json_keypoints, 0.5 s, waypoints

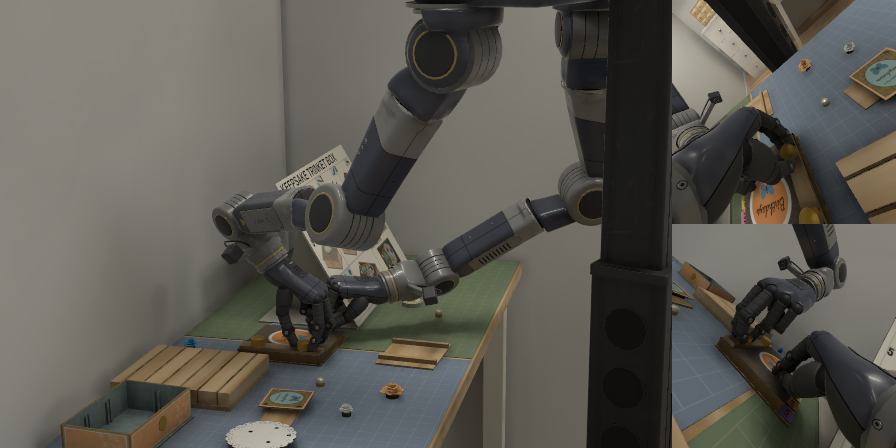R 460 40 26, 40 52 -75, 47 59 66, 0, tips 15 50 121, 25 52 126, 7 54 127, -10 41 61, -22 40 56. L 428 123 38, 0 0 -100, 94 35 0, 17, tips 15 -31 124, 24 -63 126, 6 -63 125, -10 -43 57, -22 -41 52. Base. Camera -708 1488 678, 60 -77 -24, -79 -61 -2
{"right": {"points": [411.3, -23.0, 115.8, 455.1, 33.7, 19.0, 464.4, 45.5, 32.2], "thumb": [15.0, 49.7, 120.9], "index": [24.6, 52.0, 126.2], "middle": [6.8, 54.4, 126.7], "ring": [-10.2, 40.9, 61.2], "little": [-21.6, 40.0, 55.9]}, "left": {"points": [427.7, 123.1, 158.1, 445.1, 129.6, 38.1, 410.1, 116.5, 38.1], "thumb": [14.7, -30.7, 123.8], "index": [24.1, -62.8, 125.7], "middle": [5.9, -63.2, 125.0], "ring": [-9.7, -42.7, 57.1], "little": [-21.5, -41.3, 51.9]}, "base": [0.0, 0.0, 0.000]}

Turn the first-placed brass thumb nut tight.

{"right": {"points": [411.5, -23.4, 108.7, 454.4, 31.4, 10.4, 463.9, 43.4, 23.3], "thumb": [15.6, 47.1, 122.1], "index": [23.0, 45.3, 124.1], "middle": [6.0, 46.1, 123.2], "ring": [-10.3, 40.8, 61.1], "little": [-21.2, 40.0, 56.1]}, "left": {"points": [428.8, 124.2, 157.8, 444.0, 140.0, 37.8, 413.6, 108.5, 37.8], "thumb": [14.7, -27.6, 123.8], "index": [24.3, -65.8, 125.6], "middle": [5.9, -65.9, 124.9], "ring": [-9.7, -42.7, 58.1], "little": [-21.5, -41.3, 52.9]}}
